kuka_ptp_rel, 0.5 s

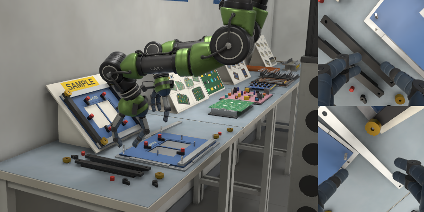R joints -10 10 71 18 -102 52, 483 -153 75, 12 -22 -97, 75 -62 23, 72, tips 0 -46 145, 12 45 146, -12 42 144. L joints 7 -3 86 20 -108 29, 411 223 72, 16 1 -99, -79 -59 -13, 31, tips 0 24 145, 12 -23 146, -12 -23 146. Torso joints 825. Base. Camera -228 1308 468, 43 -88 -22, -89 -45 3

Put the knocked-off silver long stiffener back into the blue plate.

R: PTP_REL {A1 -4.30, A2 0.64, A3 -2.76, A4 -23.85, A5 -4.51, A6 -41.67}
R: GRIP(35.6)
R: SET_thumb({thumb_x 0.0, thumb_y 14.2, thumb_z -10.7})
R: SET_index({index_x 0.0, index_y -15.6, index_z -12.7})
R: SET_middle({middle_x 0.0, middle_y -12.0, middle_z -7.6})
L: PTP_REL {A1 -7.41, A2 2.64, A3 -4.33, A4 -26.02, A5 0.18, A6 -36.76}
L: GRIP(31.2)
